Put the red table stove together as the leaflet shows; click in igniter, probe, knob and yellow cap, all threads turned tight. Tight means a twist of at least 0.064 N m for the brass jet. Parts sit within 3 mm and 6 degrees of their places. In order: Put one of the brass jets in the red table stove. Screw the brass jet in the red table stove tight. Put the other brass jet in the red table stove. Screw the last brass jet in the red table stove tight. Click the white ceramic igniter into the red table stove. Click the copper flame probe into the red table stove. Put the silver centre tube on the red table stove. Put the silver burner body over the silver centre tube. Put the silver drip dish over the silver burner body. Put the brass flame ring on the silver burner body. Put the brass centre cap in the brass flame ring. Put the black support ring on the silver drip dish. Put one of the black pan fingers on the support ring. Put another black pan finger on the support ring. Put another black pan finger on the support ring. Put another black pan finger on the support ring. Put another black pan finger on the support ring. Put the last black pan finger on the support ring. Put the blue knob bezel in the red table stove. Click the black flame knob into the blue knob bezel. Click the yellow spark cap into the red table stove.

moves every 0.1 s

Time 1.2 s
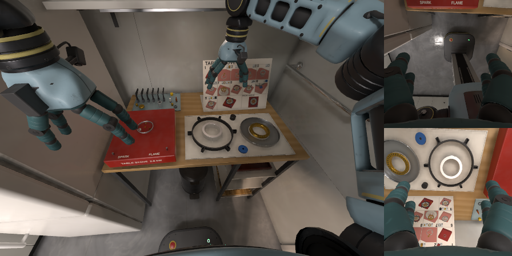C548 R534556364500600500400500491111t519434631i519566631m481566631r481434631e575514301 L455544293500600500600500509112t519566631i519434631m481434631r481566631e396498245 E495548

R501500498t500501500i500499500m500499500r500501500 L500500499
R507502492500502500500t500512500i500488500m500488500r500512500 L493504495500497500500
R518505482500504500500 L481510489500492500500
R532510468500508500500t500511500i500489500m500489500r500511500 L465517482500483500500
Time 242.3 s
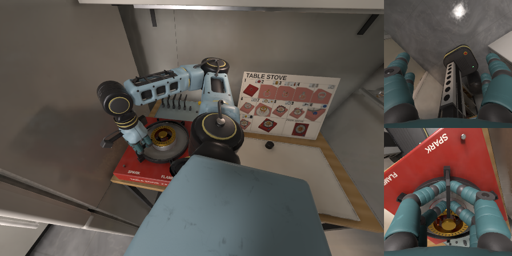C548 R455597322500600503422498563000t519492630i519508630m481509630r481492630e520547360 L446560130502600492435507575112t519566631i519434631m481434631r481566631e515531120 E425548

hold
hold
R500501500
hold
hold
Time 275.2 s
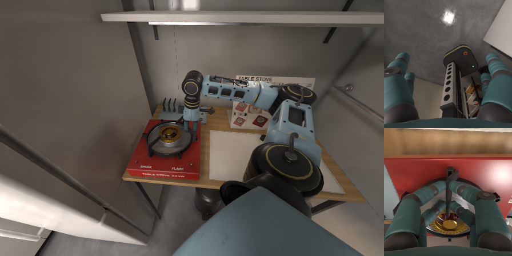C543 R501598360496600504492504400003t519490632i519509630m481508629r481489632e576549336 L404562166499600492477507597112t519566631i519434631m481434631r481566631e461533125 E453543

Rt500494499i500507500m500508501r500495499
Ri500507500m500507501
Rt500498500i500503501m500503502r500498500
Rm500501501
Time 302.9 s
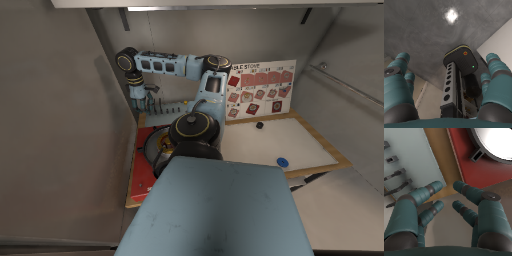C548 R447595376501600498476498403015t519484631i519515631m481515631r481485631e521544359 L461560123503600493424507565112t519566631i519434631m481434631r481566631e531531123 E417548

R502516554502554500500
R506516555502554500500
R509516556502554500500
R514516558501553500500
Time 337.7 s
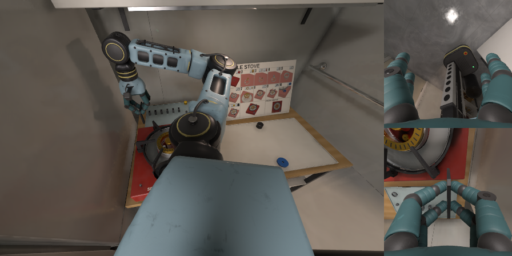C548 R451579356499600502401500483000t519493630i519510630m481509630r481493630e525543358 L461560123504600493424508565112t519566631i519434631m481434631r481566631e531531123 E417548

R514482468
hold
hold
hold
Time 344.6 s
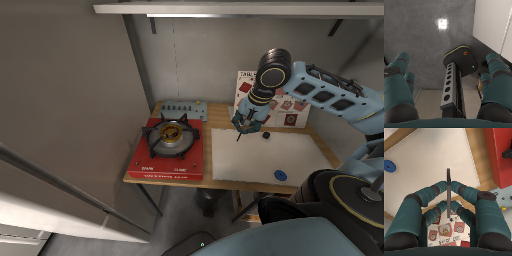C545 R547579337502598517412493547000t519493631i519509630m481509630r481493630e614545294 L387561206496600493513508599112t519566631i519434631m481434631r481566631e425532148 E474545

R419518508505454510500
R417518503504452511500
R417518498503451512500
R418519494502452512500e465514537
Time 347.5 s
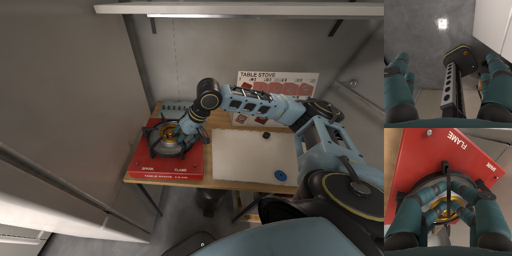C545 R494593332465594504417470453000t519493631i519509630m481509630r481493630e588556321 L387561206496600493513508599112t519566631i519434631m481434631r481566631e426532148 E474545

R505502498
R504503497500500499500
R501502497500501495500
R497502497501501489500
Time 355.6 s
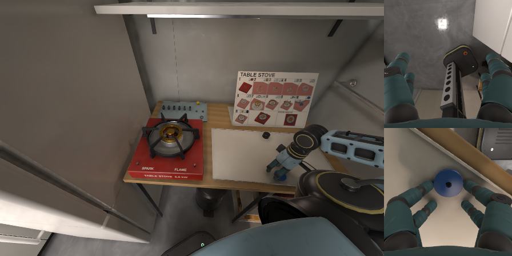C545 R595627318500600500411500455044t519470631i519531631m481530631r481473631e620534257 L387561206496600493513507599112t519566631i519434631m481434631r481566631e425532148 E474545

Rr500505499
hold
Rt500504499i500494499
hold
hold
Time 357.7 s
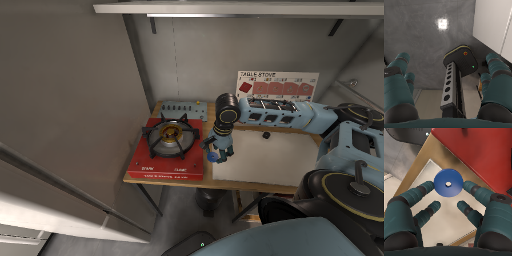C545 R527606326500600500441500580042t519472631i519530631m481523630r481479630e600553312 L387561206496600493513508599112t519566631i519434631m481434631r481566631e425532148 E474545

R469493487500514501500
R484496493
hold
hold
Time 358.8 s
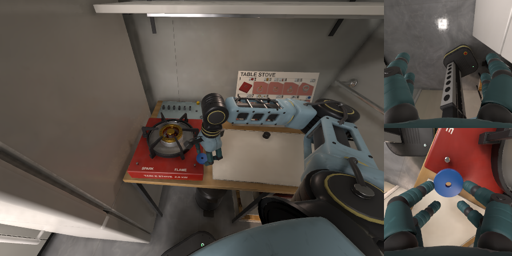C545 R517603322500600500454500589042t519472631i519530631m481523630r481479630e593554318 L387561206496600493513508599112t519566631i519434631m481434631r481566631e425532148 E474545

hold
hold
hold
R495500497
R489500493
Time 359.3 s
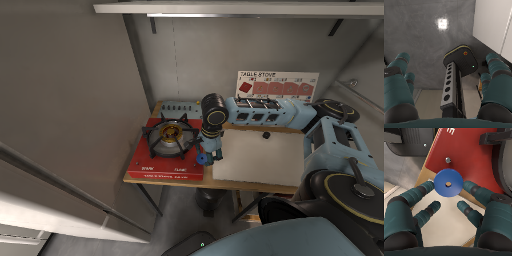C545 R516603322500600500454500589042t519472631i519530631m481523630r481479630e593554318 L387561206496600493513507599112t519566631i519434631m481434631r481566631e425532148 E474545

R483501490
R480502489
R483504491
R488507493
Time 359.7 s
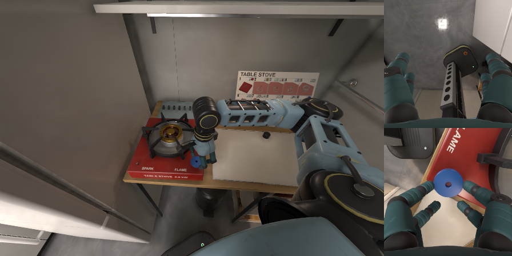C545 R511604319500600500454500589042t519472631i519530631m481523630r481479630e587556322 L387561206496600493513508599112t519566631i519434631m481434631r481566631e426532148 E474545

R494508496
R498508497
R500507499
R501506499
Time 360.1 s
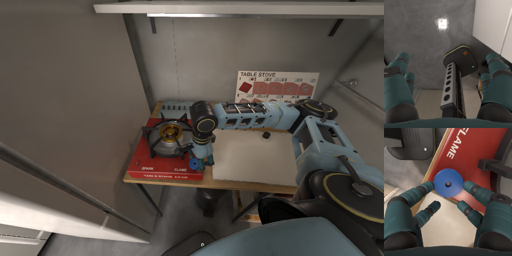C545 R509607318500600500454500589042t519472631i519530631m481523630r481479630e586557322 L387561206496600493513507599112t519566631i519434631m481434631r481566631e425532148 E474545

R501504499
hold
hold
hold
R501505500
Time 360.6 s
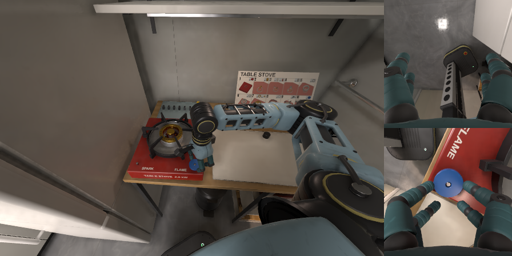C545 R509607318500600500454500589042t519472631i519530631m481523630r481479630e586557322 L387561206496600493513507599112t519566631i519434631m481434631r481566631e425532148 E474545

R501509500
R501510500
R501508499
hold
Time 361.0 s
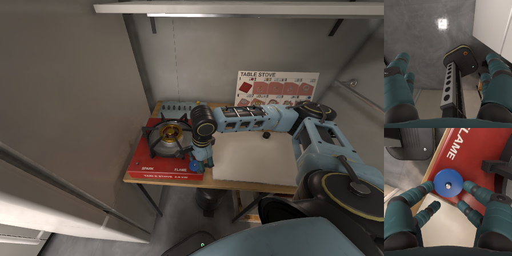C545 R510610318500600500454500589042t519472631i519530631m481523630r481479630e586558322 L387561206496600493513507599112t519566631i519434631m481434631r481566631e425532148 E474545

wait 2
Ri500495500
Rt500501500i500498500
Rt500499500i500501500m500501500r500499500
Rt500496500i500503500m500504500r500496500
Rt500494500i500505500m500506500r500494500
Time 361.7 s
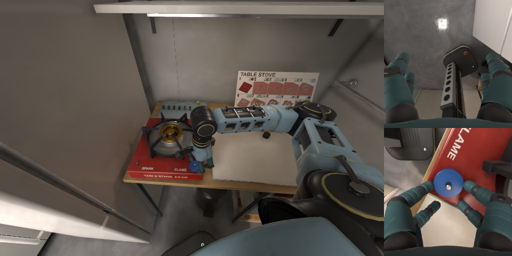C545 R510611318499600500454500589044t519471631i519532631m481524630r481479630e586559322 L387561206496600493513507599112t519566631i519434631m481434631r481566631e425532148 E474545

Rt500492500i500507500m500509501r500488501
Rt500493500i500508500m500508501r500489501
Rt500494500i500507500
Rt500499500i500501500m500505500
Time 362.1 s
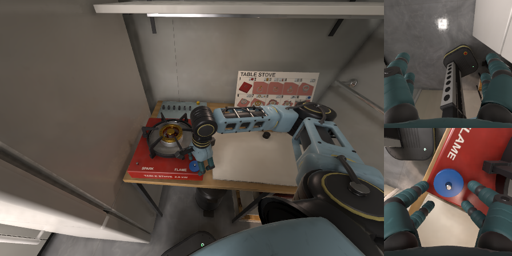C545 R510611318500600500454500589059t519463631i519539631m481531631r481468631e586559322 L387561206496600493513507599112t519566631i519434631m481434631r481566631e425532148 E474545

R500499500t500502500i500496500m500505500
R500497500t500503500
hold
Rm500500501
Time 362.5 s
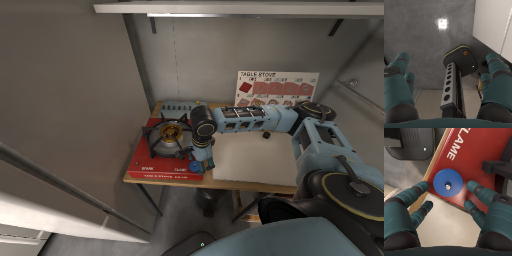C545 R509610318500600500454500589055t519465631i519536631m481536631r481466631e586558322 L387561206496600493513508599112t519566631i519434631m481434631r481566631e425532148 E474545

Rt500501500m500499500
hold
hold
R504486501
R510475504t500505500i500495500m500495500r500504500
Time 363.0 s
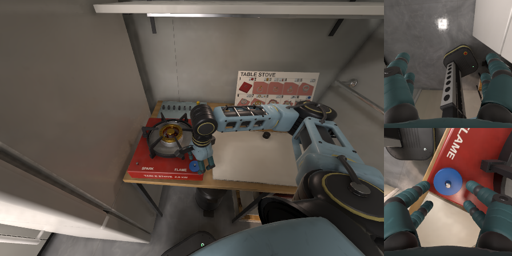C545 R510608318499600500454500589053t519465631i519535631m481534631r481466631e586558322 L387561206496600493513508599112t519566631i519434631m481434631r481566631e425532148 E474545

R528476514
R547486524t500501500i500499500m500499500r500501500
R563498533t500503499i500494499m500494499r500506499
R572505537t500501500i500499500m500499500r500501500
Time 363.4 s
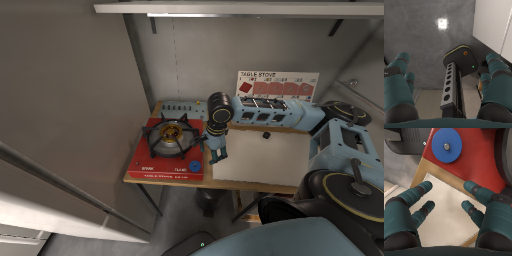C545 R523604326499600500454500589044t519470631i519530631m481530631r481470631e597554315 L387561206496600493513507599112t519566631i519434631m481434631r481566631e425532148 E474545

R575509539t500504499i500494499m500494499r500506499
R576510539t500500501i500500501m500501500r500499500
R576511540m500501500r500499500
R577511540i500502500
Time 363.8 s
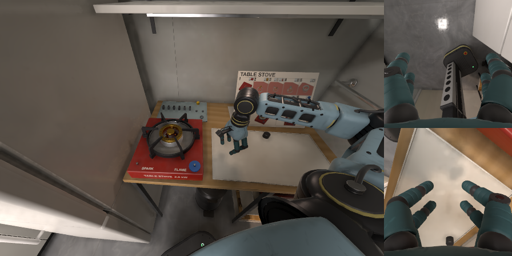C545 R546607338499600499454500589042t519470631i519529631m481529631r481471631e611549300 L387561206496600493513507599112t519566631i519434631m481434631r481566631e425532148 E474545

R577511540i500501500
R577511540
R577511540
R577511540501501498500
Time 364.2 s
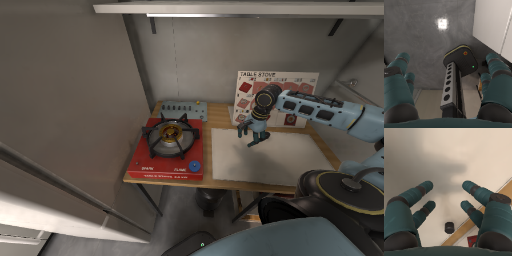C545 R567610349499600499454500589043t519470631i519530631m481530631r481470631e615545291 L387561206496600493513507599112t519566631i519434631m481434631r481566631e425532148 E474545

R577511540e503501496
R576511540e499505503
R573511539501500499500
R568510536
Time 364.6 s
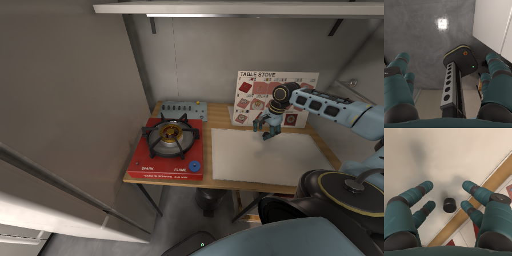C545 R590613361499600499455500589043t519470632i519530631m481530631r481470631e615546290 L387561206496600493513507599112t519566631i519434631m481434631r481566631e425532148 E474545

R558509531
R546507524
R530505516
hold
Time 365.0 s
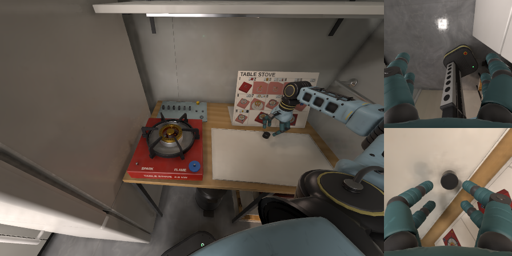C545 R607616370499600500455500589043t519470632i519530631m481530631r481470631e613548294 L387561206496600493513507599112t519566631i519434631m481434631r481566631e425532148 E474545

hold
hold
hold
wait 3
R498499499
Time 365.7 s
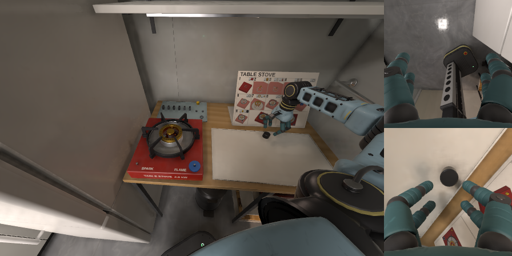C545 R608616370500600500455500589043t519470632i519530631m481530631r481470631e613548295 L387561206496600493513508599112t519566631i519434631m481434631r481566631e425532148 E474545

hold
hold
R499499500
hold
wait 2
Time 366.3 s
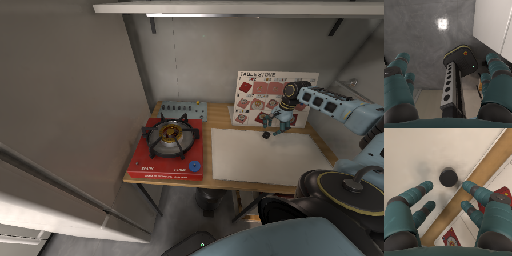C545 R608616370500600500455500589043t519470632i519530631m481530631r481470631e613548295 L387561206496600493513508599112t519566631i519434631m481434631r481566631e425532148 E474545

R499509500
R499517500
R499523500
R500522500
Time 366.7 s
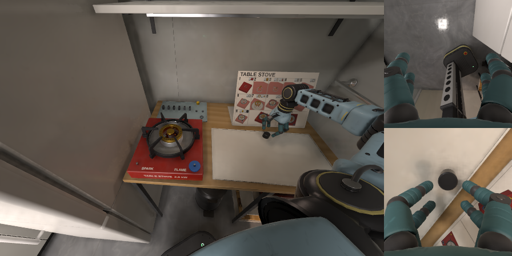C545 R607619371500600500455500589043t519470631i519530631m481530631r481470631e612549296 L387561206496600493513507599112t519566631i519434631m481434631r481566631e425532148 E474545

R500516500
hold
hold
Rt500506499i500495500m500496500r500505500
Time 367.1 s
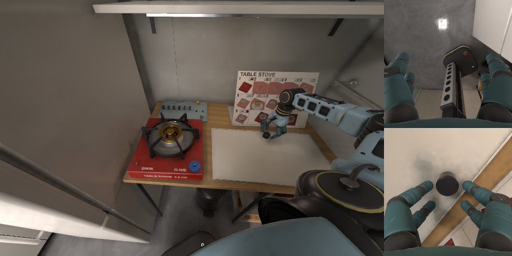C545 R607624371500600500455500589043t519470632i519530631m481530631r481470631e612549297 L387561206496600493513508599112t519566631i519434631m481434631r481566631e425532148 E474545

hold
Ri500495500m500496500
Rt500505500i500495500m500496500r500505500
Ri500495500m500496500r500505500
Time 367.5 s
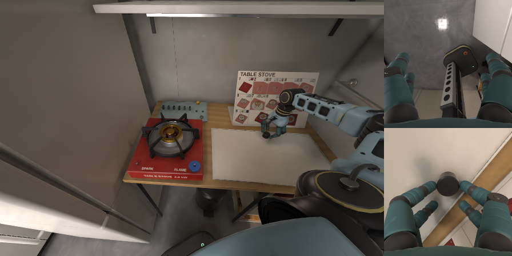C545 R607624371500600500455500589032t519476631i519525631m481526631r481475631e612549297 L387561206496600493513508599112t519566631i519434631m481434631r481566631e425532148 E474545

Rt500504500i500495500m500496500
Rt500499500i500500499m500496500r500504500
Ri500500499m500496500r500504500
R500500499m500496500r500504500
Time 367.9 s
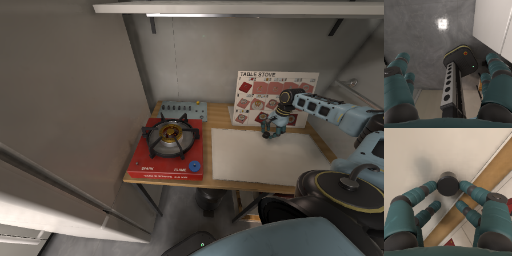C545 R607624371500600500455500589032t519476631i519524631m481521631r481481631e612549297 L387561206496600493513508599112t519566631i519434631m481434631r481566631e425532148 E474545

Rm500496500r500504500
Rm500496500r500504500
Rm500496500r500504500
Rm500499500r500504500
Rm500502500r500504500
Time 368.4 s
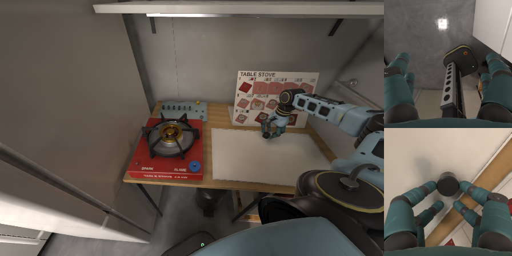C545 R607624371500600500455500589032t519476631i519524631m481516631r481486631e612549297 L387561206496600493513508599112t519566631i519434631m481434631r481566631e425532148 E474545

Rr500504500
Rr500504500
Rt500504499i500495499m500495499r500504498
Rt500510497i500486496m500485495r500511494
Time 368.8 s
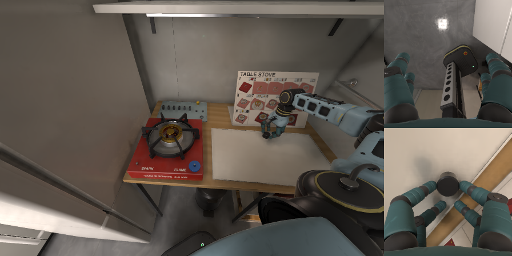C545 R607624371500600500455500589032t519476631i519524631m481518631r481490631e612549297 L387561206496600493513508599112t519566631i519434631m481434631r481566631e425532148 E474545

Rt500515495i500478492m500478491r500518490
Rt500514495i500478492m500481491r500517491
Rt500514496i500477492
Rm500487494r500512494
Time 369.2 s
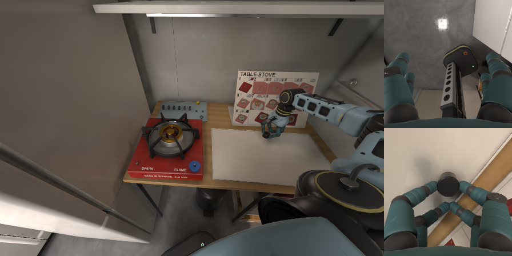C545 R607624371500600500455500589027t519479630i519522630m481508628r481497627e612549297 L387561206496600493513508599112t519566631i519434631m481434631r481566631e425532148 E474545

hold
hold
R494486497
R486473492
